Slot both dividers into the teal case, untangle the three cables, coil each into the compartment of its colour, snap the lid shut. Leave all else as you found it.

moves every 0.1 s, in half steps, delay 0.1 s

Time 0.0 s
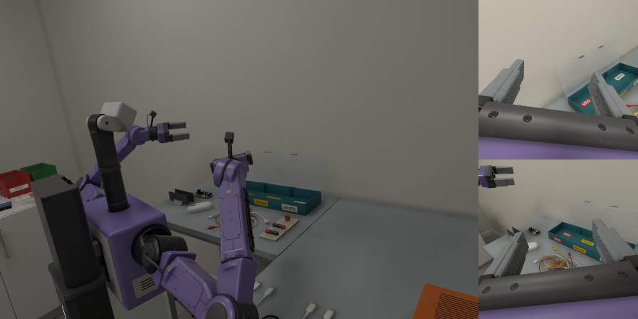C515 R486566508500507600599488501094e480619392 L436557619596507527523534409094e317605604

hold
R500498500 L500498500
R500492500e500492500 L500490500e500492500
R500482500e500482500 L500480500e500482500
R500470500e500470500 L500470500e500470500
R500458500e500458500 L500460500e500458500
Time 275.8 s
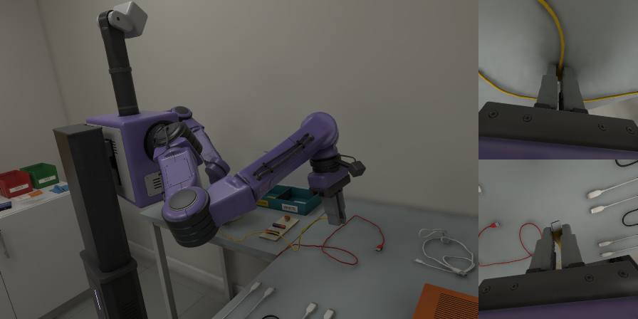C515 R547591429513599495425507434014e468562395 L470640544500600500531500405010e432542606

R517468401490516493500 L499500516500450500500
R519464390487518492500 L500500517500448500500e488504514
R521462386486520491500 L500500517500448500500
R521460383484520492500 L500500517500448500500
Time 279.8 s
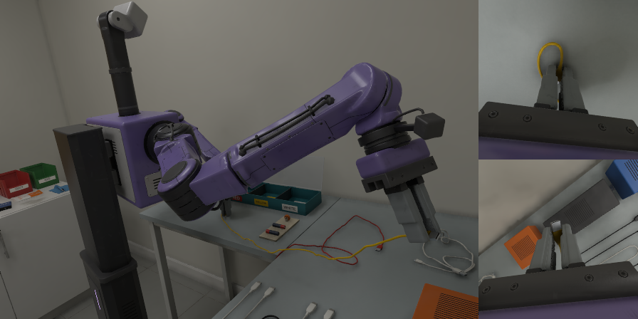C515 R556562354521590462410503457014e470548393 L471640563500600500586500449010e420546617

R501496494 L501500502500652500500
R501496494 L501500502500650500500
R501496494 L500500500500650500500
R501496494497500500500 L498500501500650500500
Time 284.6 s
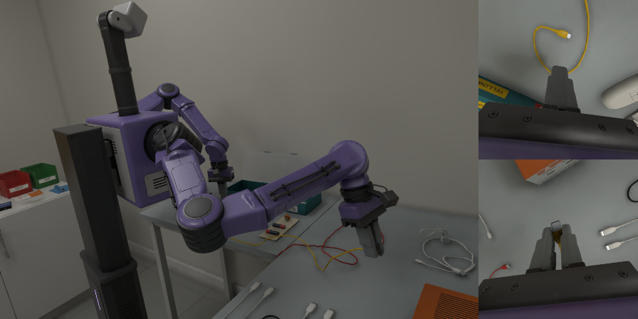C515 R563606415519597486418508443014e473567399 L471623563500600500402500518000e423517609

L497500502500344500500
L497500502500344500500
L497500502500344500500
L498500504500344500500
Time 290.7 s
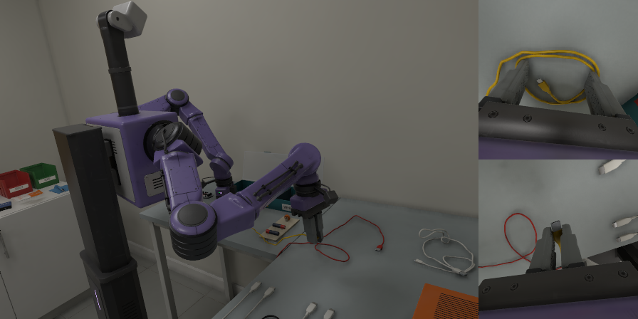C515 R537613448507600496419503441014e468571399 L473640562500600501533499595082e432524602

L502502499
hold
hold
hold
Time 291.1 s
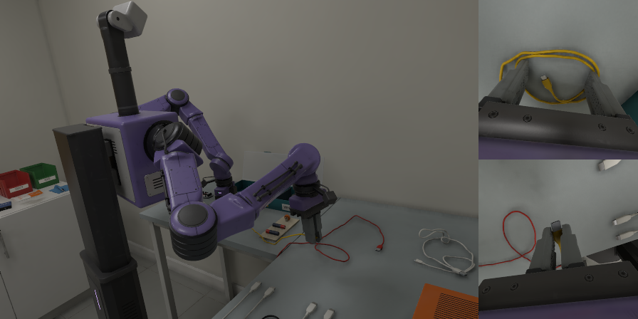C515 R536613449506600496419503441014e468571399 L473640562500600501540499592082e432524602

hold
R491514514 L500504497497500502496
R480526530501500502500 L501504494496496501490
R469538542 L500504493496478501490e502502499
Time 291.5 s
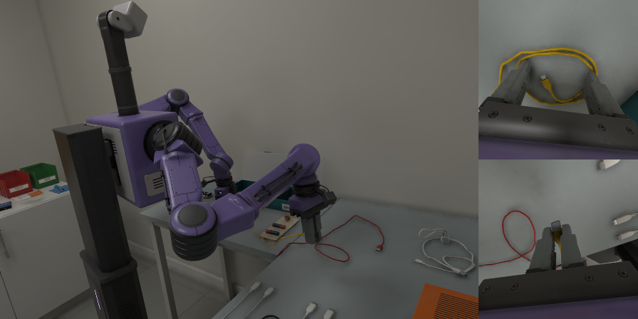C515 R535614449506600496419503441014e468571399 L473640562500600501540499592072e432524602

R466538545502498503500 L498502494496452501490
R475530533 L496500495497424502490
R484518519 L496496498497402502490
L496480498498390501490
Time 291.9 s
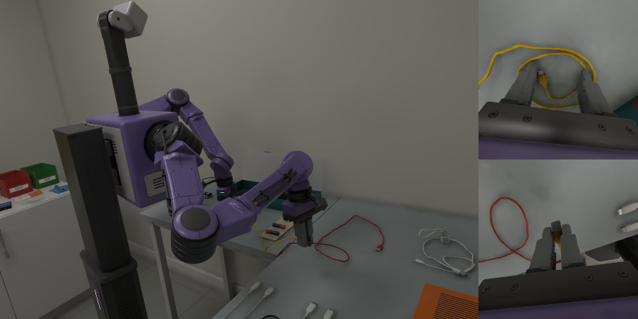C515 R531619455505600497420502441014e468573400 L473640561500600500516500599052e433524602

L497460500498384501490
L500430500498382501500e476454508
L498414501500382503500e468446511
L494416502500380503500e467442506
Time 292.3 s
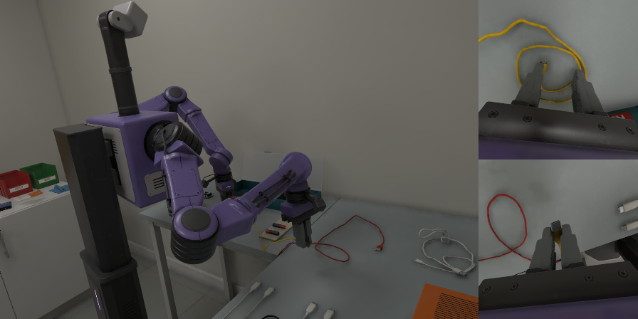C515 R530620456504600497420502440014e468574400 L473633561500600499456501590042e430521603

L486430501500378503500e469452508
L481456501501376502500
L478476501501374502497
L478492501501374502500
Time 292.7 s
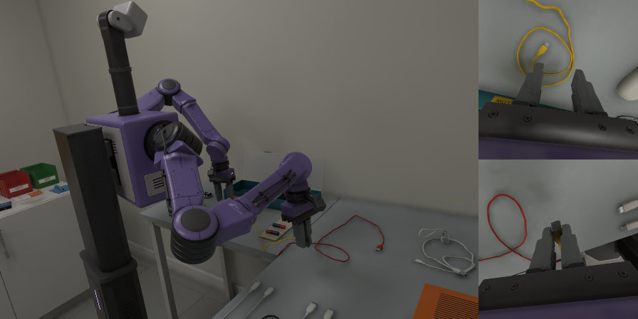C515 R530620456504600497420502440014e468574400 L471623561500600499411500545042e426513604

L478498501500374500500
L478500501500374500500
L478500501500374500500e491490501
L478500501500374503500e493488500
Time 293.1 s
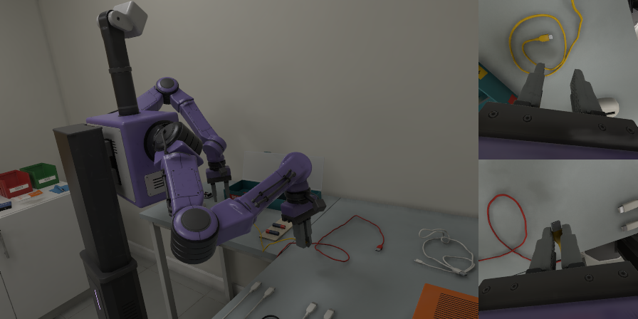C515 R531620456504600497420502440014e468574400 L468622561500600499402500479039e424511605

L480500500500380503500
L486500501500412500500
L490500500500448500500
hold
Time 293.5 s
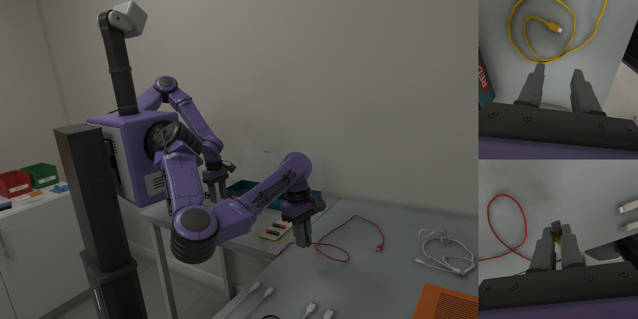C515 R531620456504600497420502440014e468574400 L465622561500600499430499429039e423510605

hold
hold
hold
L501506502500474500483
L501510504502448499500
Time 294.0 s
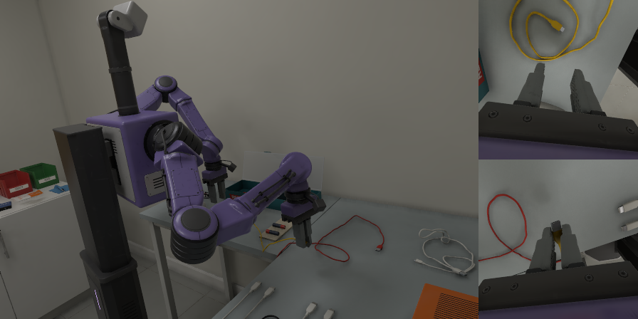C515 R531620456504600497420502440014e468574400 L465622561500600499434499425039e422509605

L502514506502424499500
L502516506500412497500
L502518506500408497500
L502518506500406497500e508506494
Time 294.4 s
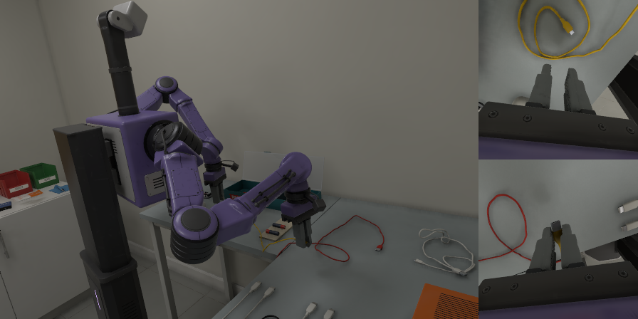C515 R530620456504600497420502440014e468574400 L465624562501600500462500408022e423510606

L502518506502404499500
L502518506503404498500
L502518506502404496500
L502518506502404496500
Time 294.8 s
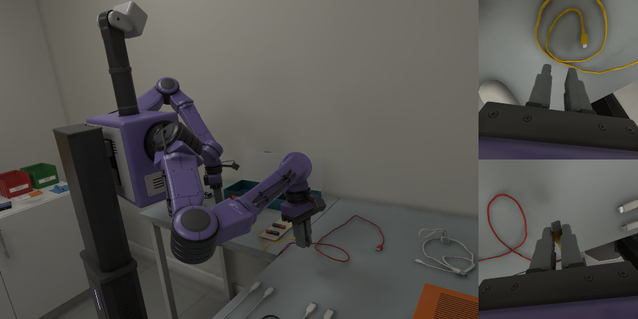C515 R530620456504600497420502440014e468574400 L465627563502600501512501401022e424512605

L502518506500404497500
L502518506500404497500
L500518507500404497500e509510496
L500518507502406499500e511512495
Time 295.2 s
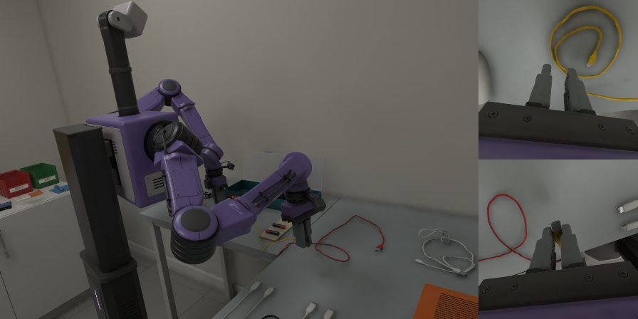C515 R530620456504600497420502440014e468574400 L466630564502600503559501419022e426514605

L501524504502416499500e512516496
L501532504502432499500
L500544503502454499500
L500550503
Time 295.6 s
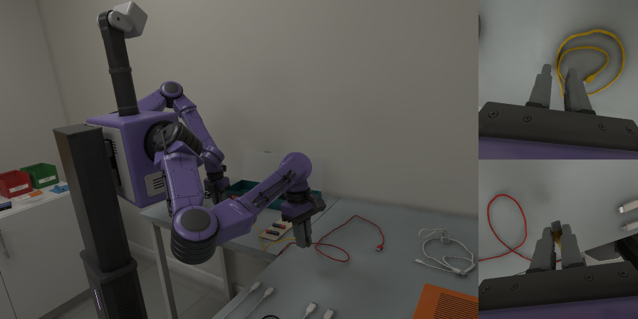C515 R530620456504600497420502440014e468574400 L466633565502600504589501454022e427516604

L498542501
L500524500499498498478
hold
L500502500500500500500
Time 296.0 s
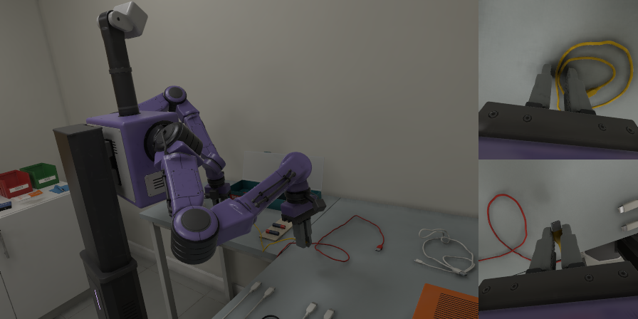C515 R531620456504600497420502440014e468574400 L466640565501600505593500464018e430521604

hold
L500502500
hold
hold
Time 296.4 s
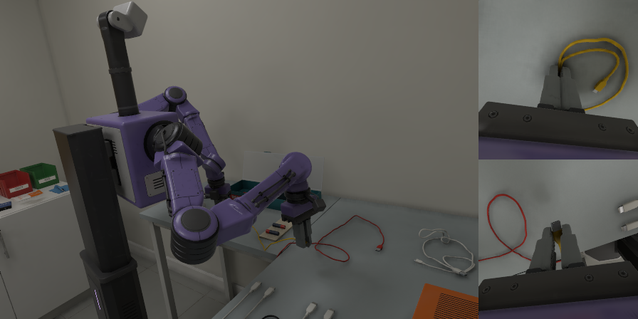C515 R530620456504600497420502440014e468574400 L466640565501600505593501464005e430521604

R501474502499500498500 L500478500
R505448504 L500452500
R508418504 L500420500
R509400506500500497500 L498400501
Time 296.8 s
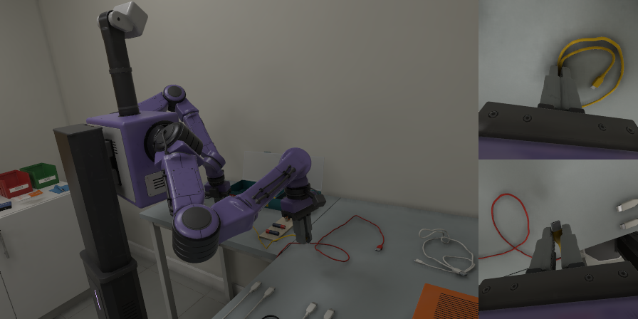C515 R531615456505600497420502440014e468573400 L466636565501600505593501464005e429520604

R511388509499498496500 L498388501
R519386513499498496500 L500382500
R538396525500496493500 L500382500500500500500e444432504
R557414538500496490500 L505384504e444436501
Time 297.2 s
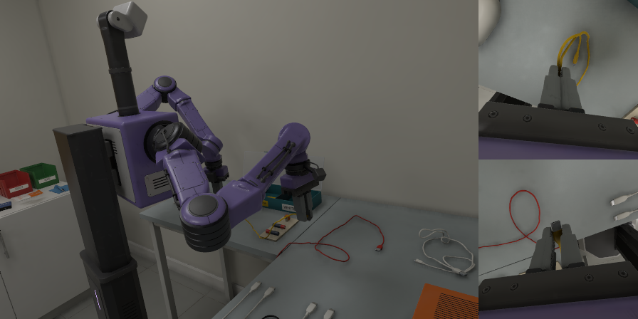C515 R533599458507600497420504440014e474567399 L466619565502600505593500464004e422510606

R576444551502494486500 L524392512499502498500
R591470560501492482500 L545406524
R600492566501492482500 L570434538499504496500
R604502568501492482500 L588460550500506493500
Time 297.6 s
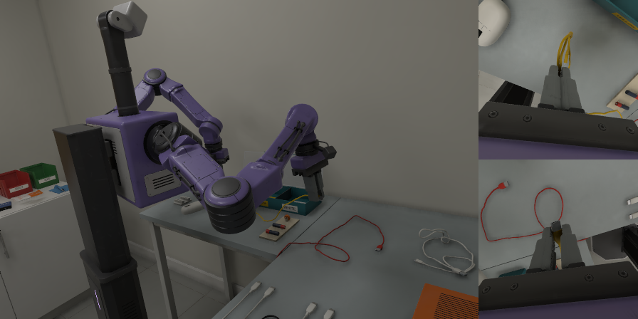C515 R545590465514599497423509437014e487561402 L470603567503600505593499463004e414501607

R605508567501492482500 L598480557500506490500
R605510567503492480500 L604492558500508490500
R605510567503492480500 L605496560500506490500
R604510568503492480500 L605500560500506490500
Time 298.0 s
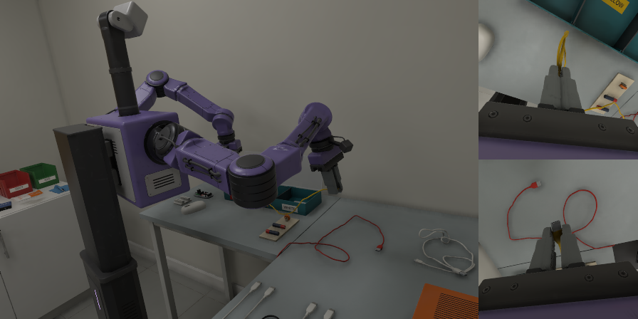C515 R561591475523597498427516434014e499552408 L485599575506600504591496460004e415503607

R604510568503492480500 L605500560500506490500
R603510566504492482500 L604502558500508490500
R593510561504492482500 L593502553
R578510552504492485500 L580502546501506492500
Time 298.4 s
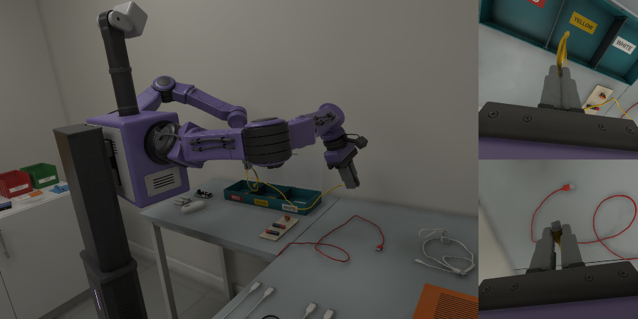C515 R577592485532595500431523431014e509535416 L501599584511599503590492457004e421509606

R551506537 L555500532
R528504522
hold
hold
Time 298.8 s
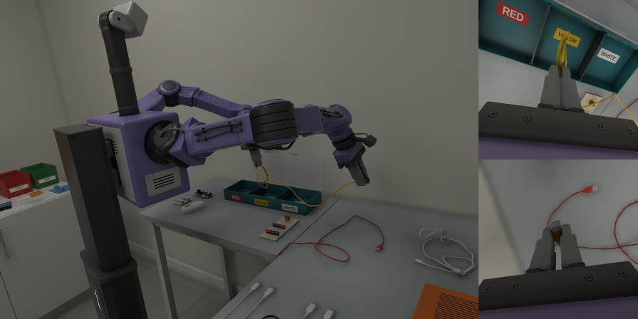C515 R585593491537593502435528429014e514527424 L510599589514599504589490455004e426514605

hold
hold
hold
hold
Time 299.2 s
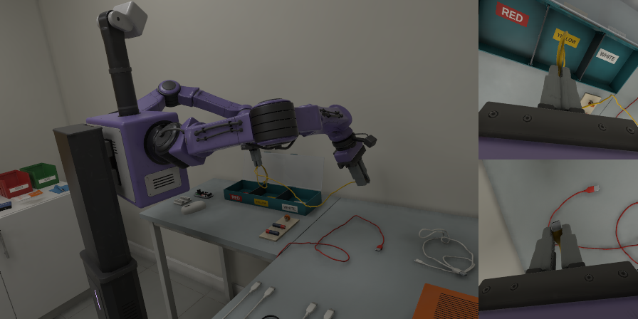C515 R585593491537593502435528429014e514527425 L510599589514599504589489455004e426514605

hold
R499510506 L520516498504506502500
R499520513 L542536494510512503500
R500528517 L565560490515520504500
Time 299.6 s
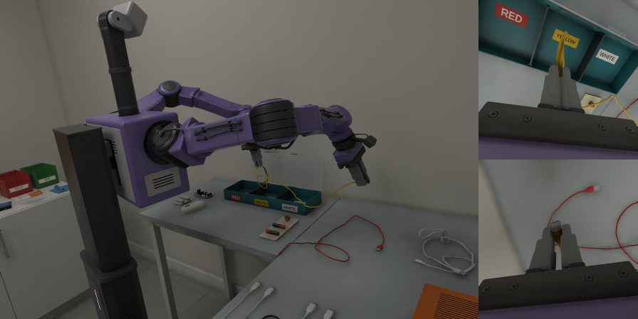C515 R585594492537593502435528429014e514527425 L511600589513599504588490454004e426515605

R501532519 L575576488518524504500
R501532519 L567588486515524504500
R500532520 L548592485511520502500
R498532521 L520594493506514501500
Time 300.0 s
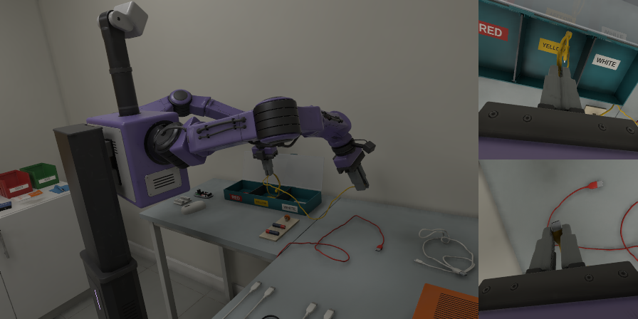C515 R586599494537593502435528429014e516527428 L521612587511599511582497443004e437525595

R498530521 L500590503503508500500
R498530521 L479586515501504502500
R500530520 L468578524500502503500e493532517
R499522516 L460568529e488518524
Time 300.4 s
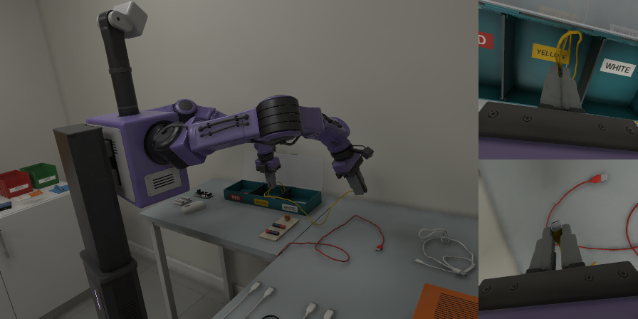C515 R586604498537593502435528429014e518527431 L522626588511599512579499439004e441535592

R499514508 L458556528497502502500
L457548529497500502500
L457540526
L468528521
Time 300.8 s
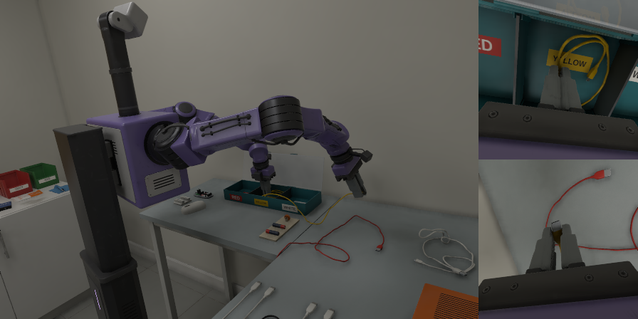C515 R585606499537593502435528429014e519527433 L515635592510599511579499439004e439537596

L481516511498500501500
hold
hold
hold
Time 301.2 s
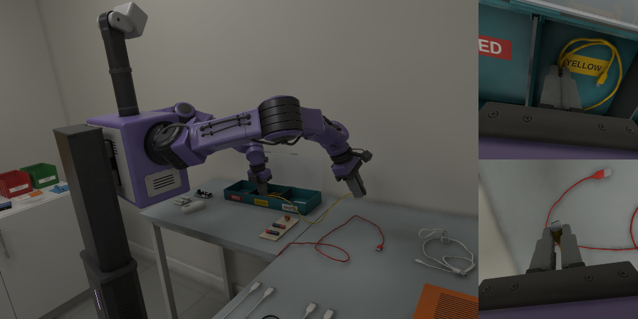C515 R585606499537593502435528429014e519527433 L512637594509599510579499439004e437538599

hold
hold
R500498500
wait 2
R499498498 L500500500500500500511
hold
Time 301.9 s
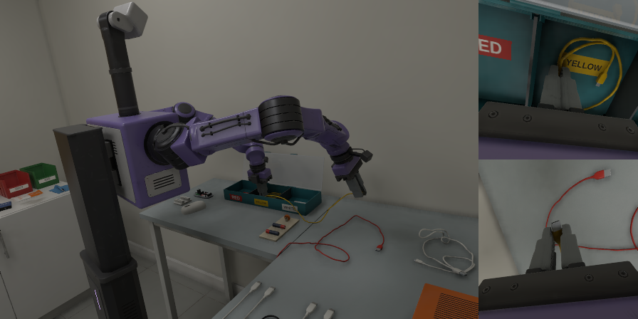C515 R586606499537593502435528429014e519527433 L512637594509599510579499439004e437538599

hold
hold
L500486500
L500464500
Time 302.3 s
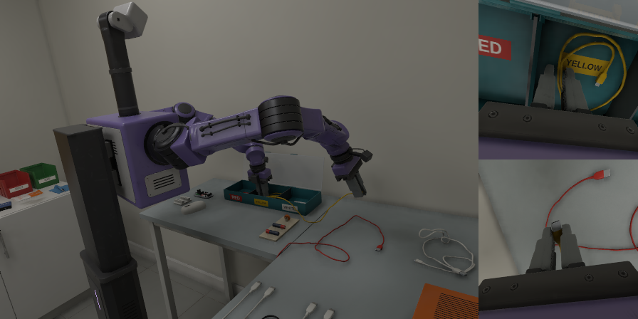C515 R585606499537593502435528429014e519527433 L512637594509599510579499439015e437538599

L500444497498490501485
L502436489494472502500
L503442480488446504500
L507456473483418507500
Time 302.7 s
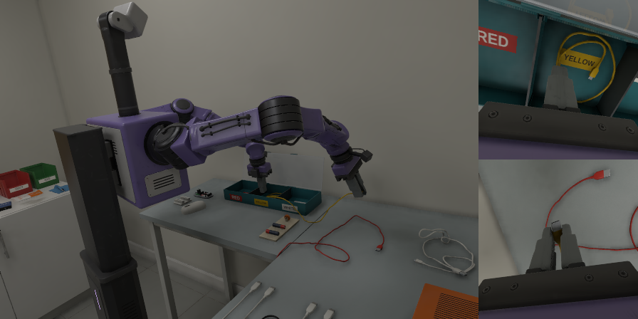C515 R585606499537593502435528429014e519527433 L512630593508599509584499445000e436534600

L512470469480396507500
L514484472482384506500
L514490478486378505500
L512494486491376501500
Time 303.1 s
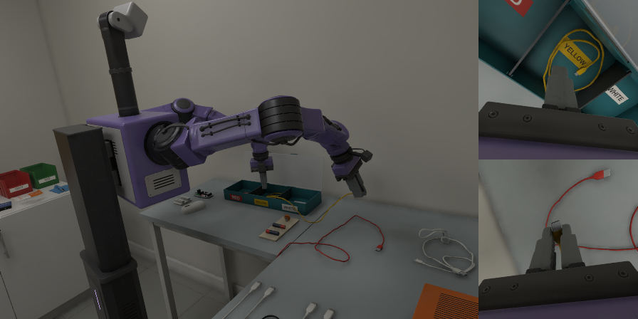C515 R585606499537593502435528429014e519527433 L514625589502600502600499496000e438534597

L509496491496376501500e510498483
L506498495498376501500
L508498497500376500500
L508498497500374500500
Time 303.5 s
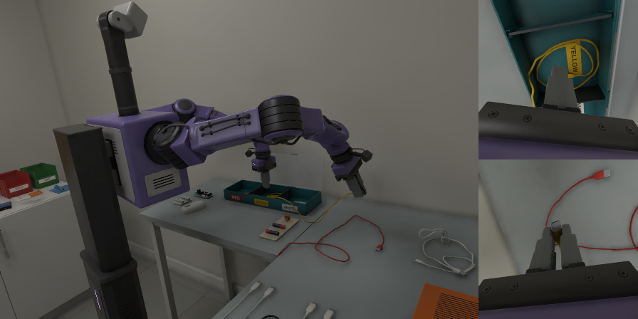C515 R585606499537593502435528429014e519527433 L516624588500600500581500558000e439534595

L508498497500378500500
L509498499500384500500
L506500498500406500500
L504500499500440500500
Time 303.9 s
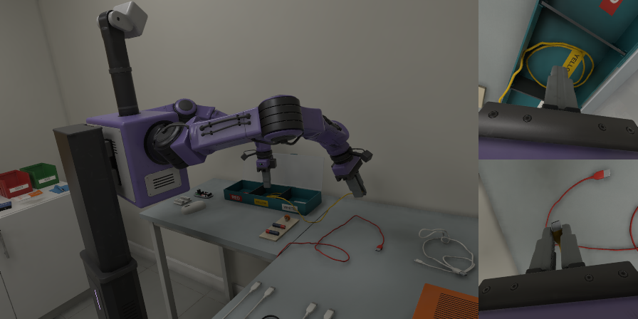C515 R585606499537593502435528429014e519527433 L517624587500600500530500595000e440534593

hold
hold
L500500500500496500500
hold
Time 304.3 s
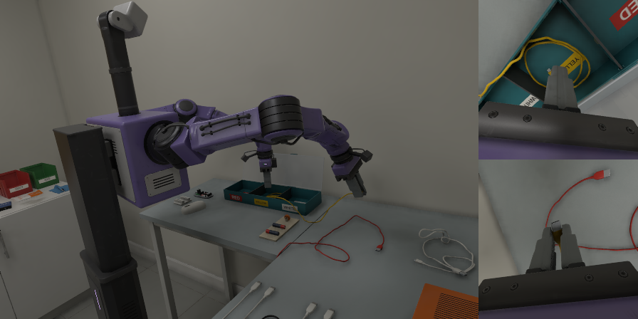C515 R585606499537593502435528429014e519527433 L517624587500600500511500599000e441535592

hold
hold
L501518504
L504538509
L505558511
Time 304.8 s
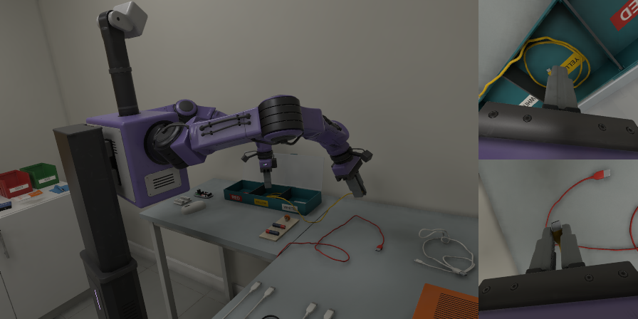C515 R585606499537593502435528429014e519527433 L518625587500600500511500599000e441535592

L504566509
L501566504
L500560503
L500544500
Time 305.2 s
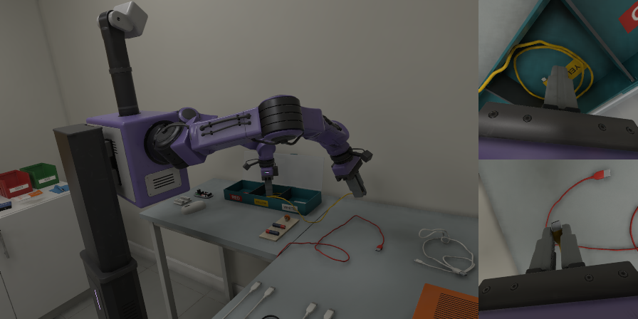C515 R585606499537593502435528429014e519527433 L518635589500600500511500599000e442543590

hold
L500510500
hold
hold
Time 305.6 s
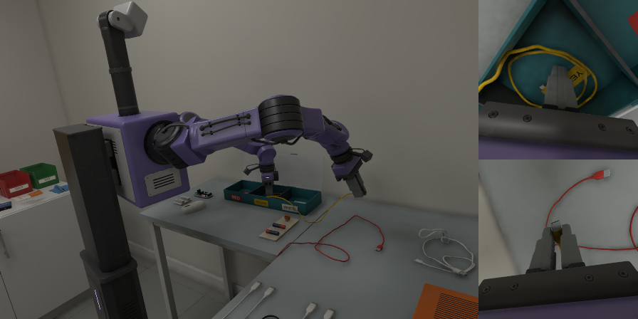C515 R585606499537593502435528429014e519527433 L518639589500600500511500599000e443548588

L500500500500506500530
L500500500500518500540
L503502498500550500540
R500500503 L508502497500584500529
R491502511503500500500 L509500496500616500500
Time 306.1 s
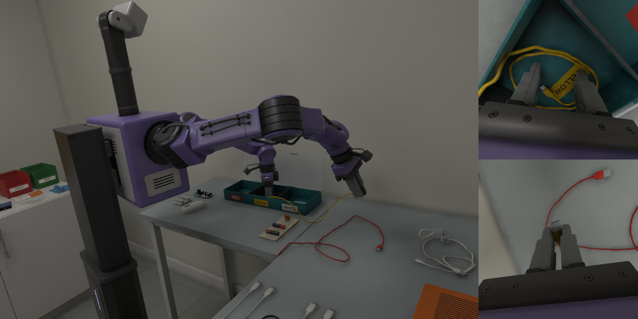C515 R585606499537593502435528429014e519527433 L518639589500600500520500598049e443548588

R482504523504498502500 L511500495500634500500
R474508532 L510500493500644500500
R469508535502498503500 L506500491500648500500
R467508536502498503500 L496500488500650500500
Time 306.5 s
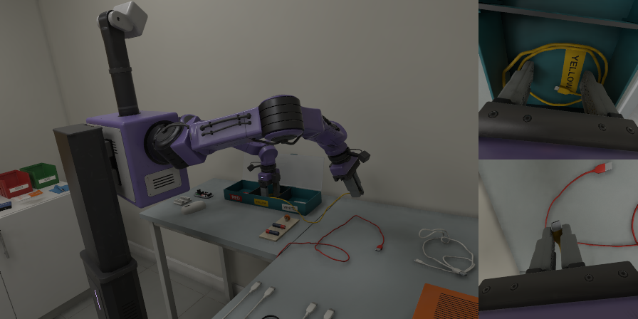C515 R583606501537593504435529429014e519527434 L520639588500600500575500566068e443550586

R468508538505498504500 L488500487500650500503
R468510538505498504500 L482498486500652500500e492478523
R468510538505498504500 L481500487500652500500e491476521
R468508538 L483500493500650500500e493478517
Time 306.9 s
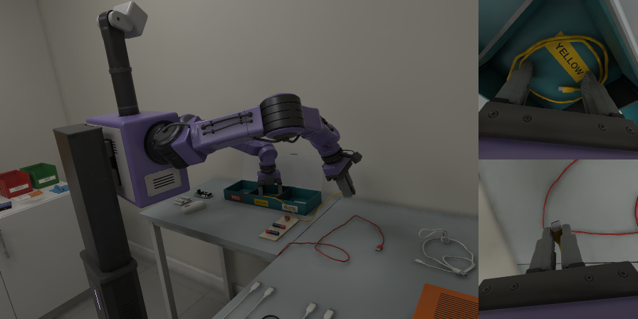C515 R579608507535593506435529429014e520526436 L519640586500600500600500492071e443549588

R468508538504498505500 L489500498500650500500
R468508538504498505500 L494500505500650500500
R467510536504498505500 L500498510500650500500
R470508537504498502500 L504500512500650500503
